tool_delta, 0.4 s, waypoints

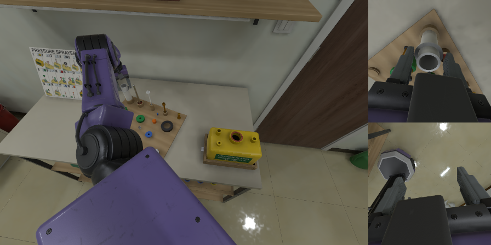R 652 283 -250, 0 100 0, 67 0 -74, 94. L -352 612 669, 0 100 0, 94 0 35, 54. Base. Head 48 56. Camera 748, 0 83 56, 100 0 0

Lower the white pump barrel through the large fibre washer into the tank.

R500500500 L499500491500500500478 B500500500
